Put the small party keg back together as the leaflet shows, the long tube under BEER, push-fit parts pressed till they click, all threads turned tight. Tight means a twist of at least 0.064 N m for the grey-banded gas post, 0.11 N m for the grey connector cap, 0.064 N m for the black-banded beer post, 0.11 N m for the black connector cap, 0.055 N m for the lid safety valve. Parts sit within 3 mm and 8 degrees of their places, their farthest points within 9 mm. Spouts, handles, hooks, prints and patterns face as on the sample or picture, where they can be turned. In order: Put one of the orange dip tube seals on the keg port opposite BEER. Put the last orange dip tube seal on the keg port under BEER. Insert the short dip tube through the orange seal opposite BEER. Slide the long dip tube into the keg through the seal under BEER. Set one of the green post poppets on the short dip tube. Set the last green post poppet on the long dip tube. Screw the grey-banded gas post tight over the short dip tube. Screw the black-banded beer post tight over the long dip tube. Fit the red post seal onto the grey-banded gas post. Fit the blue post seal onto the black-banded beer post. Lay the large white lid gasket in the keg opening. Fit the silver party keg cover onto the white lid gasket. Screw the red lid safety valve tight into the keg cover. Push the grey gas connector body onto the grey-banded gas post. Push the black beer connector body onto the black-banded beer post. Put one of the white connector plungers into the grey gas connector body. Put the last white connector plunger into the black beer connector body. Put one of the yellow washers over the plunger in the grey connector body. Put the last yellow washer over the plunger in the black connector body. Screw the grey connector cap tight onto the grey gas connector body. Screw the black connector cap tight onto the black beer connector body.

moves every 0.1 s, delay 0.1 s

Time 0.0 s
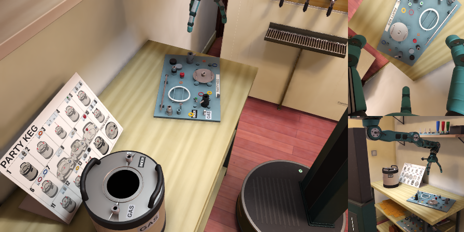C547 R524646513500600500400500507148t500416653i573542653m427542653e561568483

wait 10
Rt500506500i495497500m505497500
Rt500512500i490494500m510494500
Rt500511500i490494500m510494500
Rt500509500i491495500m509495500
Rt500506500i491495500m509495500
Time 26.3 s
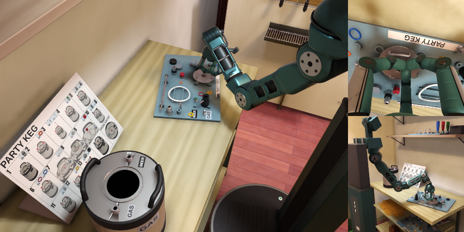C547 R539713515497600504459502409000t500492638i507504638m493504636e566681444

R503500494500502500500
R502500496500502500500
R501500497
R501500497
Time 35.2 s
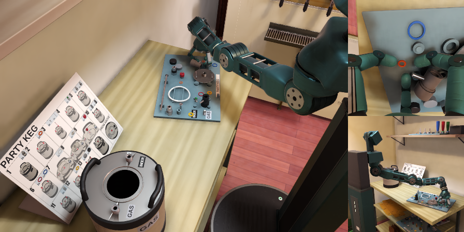C547 R532724548500600500440500420039t500471636i524514636m476514636e553663476

Rt500494503i504502501m496502501
Rt500499501i497499499m502499499
R500494499t500502501i494497499m506497499
R500485500i494497498m506497498
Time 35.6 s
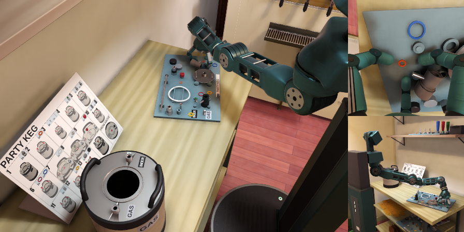C547 R532724548500600500440500420045t500468636i526515636m474515636e553663476

R500473500
R501469500t500500499i503502501m497502501
hold
R500501500i504502502m496502502
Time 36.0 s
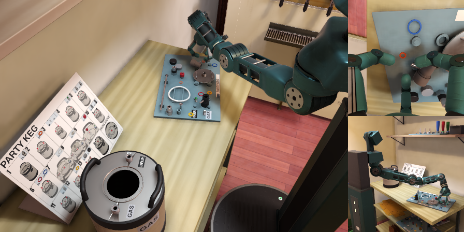C547 R532714548500600500440500420039t500470636i523514635m477513635e553663476

R500510500
R500507500
hold
hold
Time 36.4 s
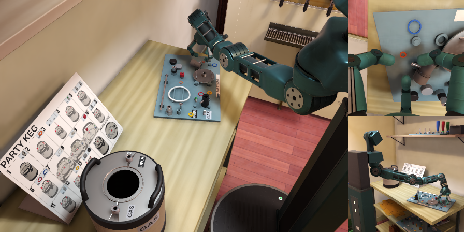C547 R532716548500600500440500420043t500470636i526515636m474515636e553663476

R501488501500501500500t500499500i499499500m501499500
R502478503500503500500t500504500i496498500m504498500
R503472504500504501500t500509500
R503476502500504500500t500505500i496498500m504498500
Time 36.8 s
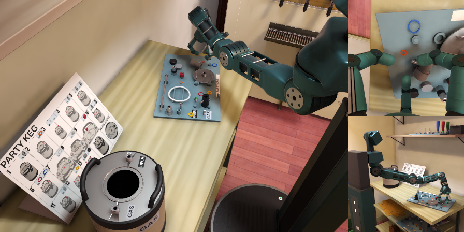C547 R533711549500600500438500422039t500472636i524514636m476514636e553659477

R502484501500503500500t500503500i496498500m504498500
Rt500502500i496498500m504498500
Ri496498500m503498500
Rt500499500i499500500m501500500
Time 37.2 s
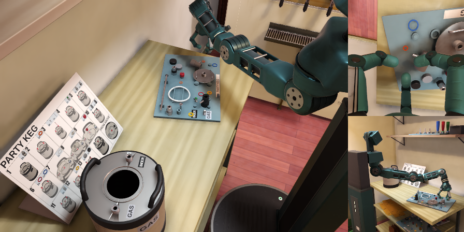C547 R534705550500600500435500424028t500478636i519511636m481511636e553656478

Rt500501499i497498498m504498498
R500505500t500499500i499500500m501500500e500505500
R500513500t500502500i497498499m503498499e500514500
R500521500t500501501i500500501m499500501e500522500
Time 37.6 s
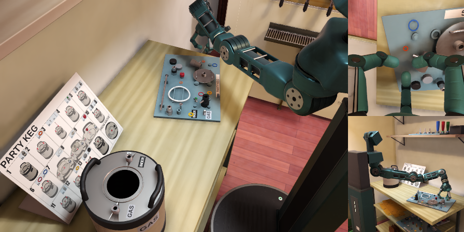C547 R534708550500600500435500424024t500478636i517510636m483510636e553658478

R500522500t500501500i499499500m501499500e500523500
R500519500t500501501i501501501m499501501e500519500
R500511500t500501500e501512499
R500504500
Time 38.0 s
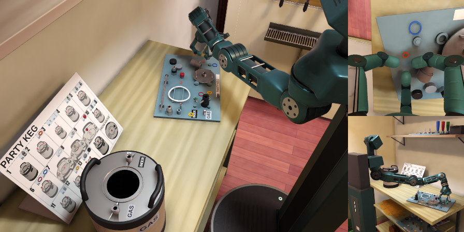C547 R534715550500600500435500424023t500479637i517510636m483510636e553666478

hold
hold
hold
R500493500
R500487500
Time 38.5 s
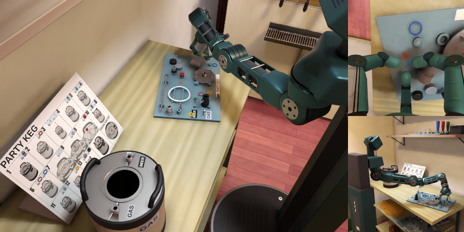C547 R534715550500600500435500424024t500480636i517510636m483510636e553665478

R500493500
R501505500
R501508500
hold
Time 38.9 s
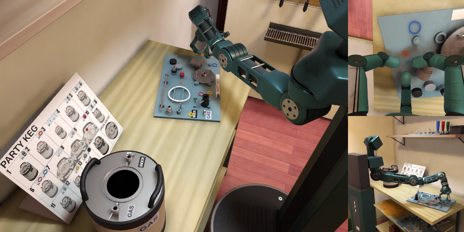C547 R534714550500600500435500424024t500480636i517510636m483510636e553665478

hold
hold
R500501500
R499504500e499502500
R500506500e499505501
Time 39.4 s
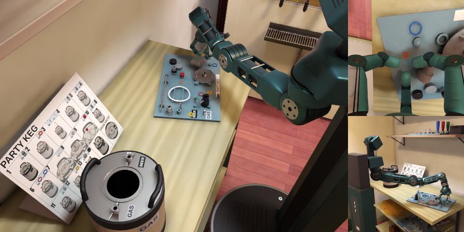C547 R534715550500600500435500424024t500480636i517510636m483510636e553666478

hold
hold
hold
R500500499
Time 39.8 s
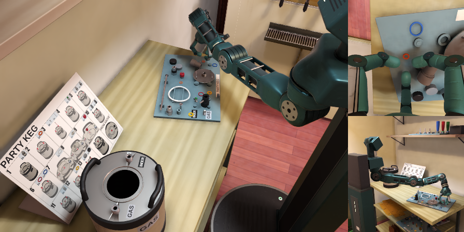C547 R534716550500600500435500424024t500480636i517510636m483510636e553667478

hold
R499502500
R499509500
R499517500
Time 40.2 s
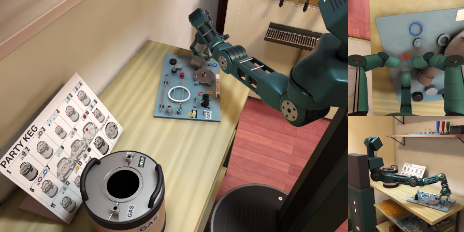C547 R534717550500600500435500424024t500480636i517510636m483510636e553667478

R500521499
R500518500
R500512500500500499500
R500504500
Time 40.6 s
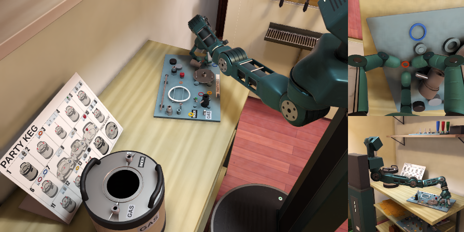C547 R534724550500600500435500424024t500480636i517510636m483510636e553668478

hold
hold
Rt500503500i498499500m502499500
Rt500505500i496498500m504498500
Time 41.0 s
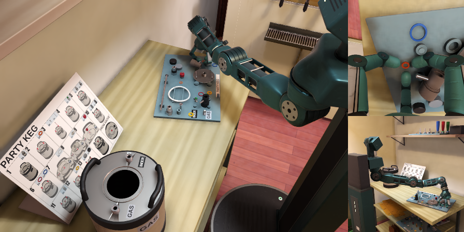C547 R534724550500600500435500424023t500480636i517510636m483510636e553668478

hold
Rt500504500i496498500m504498500
Rt500504500i496498500m504498500
Ri496498500
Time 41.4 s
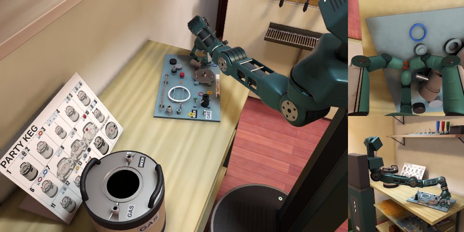C547 R534724550500600500435500424011t500486636i512507636m488507636e553669478

Rt500504501i496498501m504498501
Rt500499500i500500501m500500501
Rt500501499i497498498m503498498
Rt500502497i496498496m504498496
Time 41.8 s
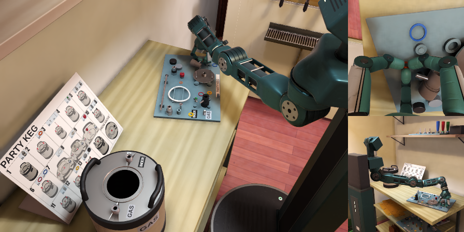C547 R534724550500600500435500424009t500487637i511506637m489506637e553668478

hold
hold
hold
R497489499
R492476497500498500500
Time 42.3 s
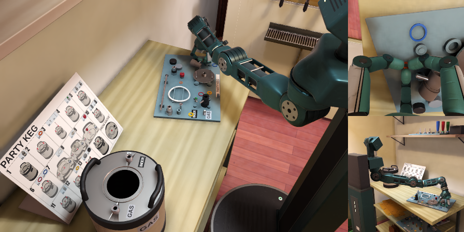C547 R534724550501600500435500424009t500487636i511506636m489506636e552668478

R479466491500494500500
R467465483500491500500
R455469476500488500500
R449476472500485500500
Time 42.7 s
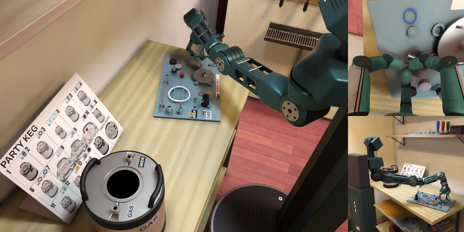C547 R524711545500600500442500418009t500487636i511506636m489506636e546667474

R447481468500484500500
R447483465500484500500
R449484462499484500500
R450483461499484500500
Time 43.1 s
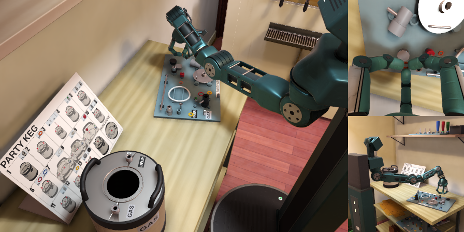C547 R503703531501600500462501407009t500487636i511506636m489506636e535667466

R452483459500484501500
R454484457500484501500
R456485455499484500500
R457483454499484500500
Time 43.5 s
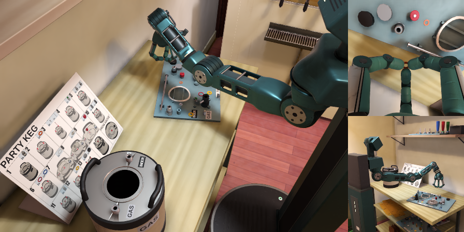C547 R483697514500600500484500401009t500487636i511506636m489506636e526665456

R460483452500484500500
R462483450500484500500
R464483448500484500500
R466483447499484500500
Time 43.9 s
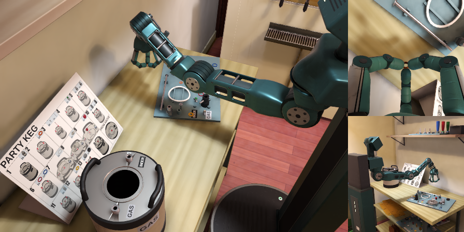C547 R467690494501600500507500400009t500487636i511506636m489506636e517663445

R469484446499483500500
R471484444499483501500
R473484443500484501500
R475483442500484500500
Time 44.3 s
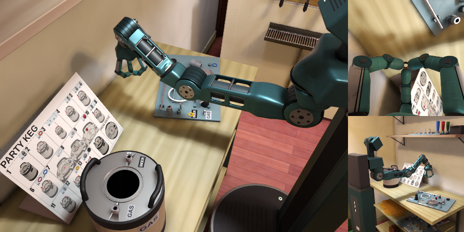C547 R455683471500600500530500405009t500487636i511506636m489506636e511661432

R478483441500484500500
R481484440499484500500
R484484440499484500500
R486483439500483500500
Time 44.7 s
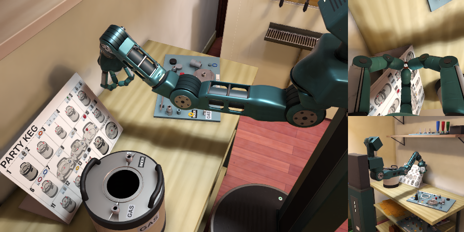C547 R447676446500600500551500414009t500487636i511506636m489506636e507657419

R488483438500483500500
R491483437499483500500
R494484437499484500500
R497483438500484500500
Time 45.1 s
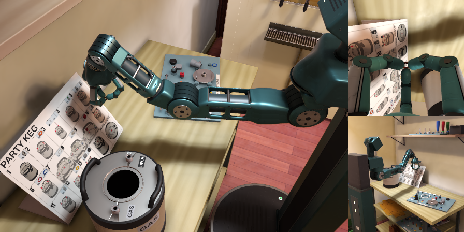C547 R443669421501600500570500429009t500487636i511506636m489506636e506653405

R499483438500483500500
R502484437499483500500
R505483437499483500500
R507484438499483500500
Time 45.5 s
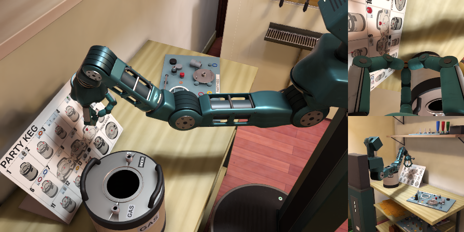C547 R443663395501600500585500447009t500487636i511506636m489506636e507648390

R510484438500483500500
R513486438500483500500
R516490438499483500500
R519494438499483500500
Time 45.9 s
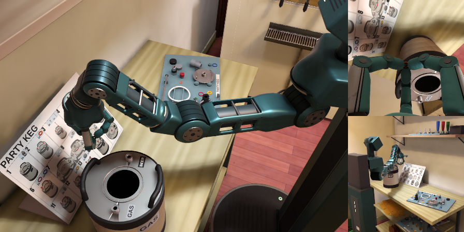C547 R448656370500600500595500469009t500487636i511506636m489506636e510644376

R522498439499483500500
R524500441500483500500
R525501445500484500500
R525501451499485500500
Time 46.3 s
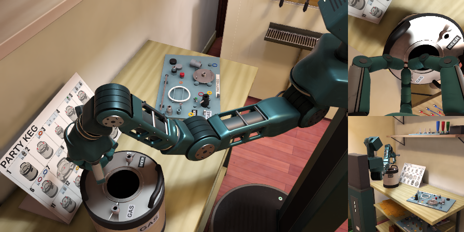C547 R457656345500600500600500493009t500487636i511506636m489506636e516646363

R520504464499488500500
R514508477500492500500t500503498i497498498m503498498
R506507489
R502503496
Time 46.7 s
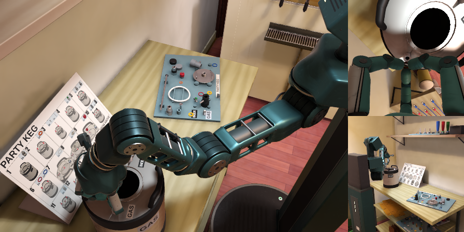C547 R465658331500600500600500508009t500487636i511506636m489506636e520649357

hold
R500500501
R500502501
R502509502
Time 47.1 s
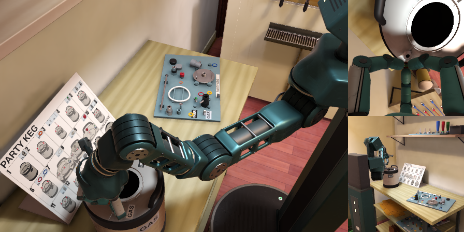C547 R465658331500600500600500508009t500487636i511506636m489506636e520650357

R503517502
R503519502
R501515501
R501508500
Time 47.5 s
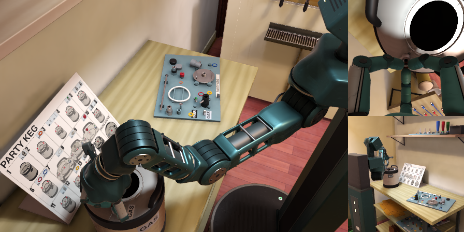C547 R466664332500600500600500508009t500487636i511506636m489506636e520657357

hold
hold
hold
Rt500502499i498498499m502498499
